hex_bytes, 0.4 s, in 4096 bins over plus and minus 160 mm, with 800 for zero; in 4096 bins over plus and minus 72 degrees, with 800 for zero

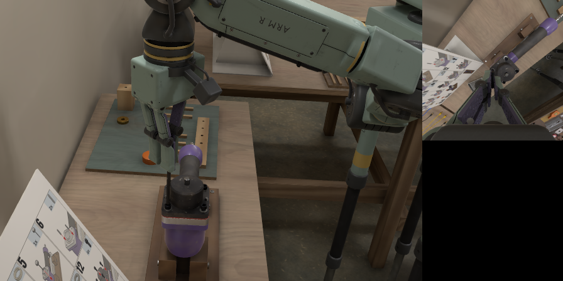R -38 400 610, 0 100 0, 70 0 72, 4. Camera 666, 3 52 85, 100 -6 0

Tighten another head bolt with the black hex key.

80180284D8008007F7FFF
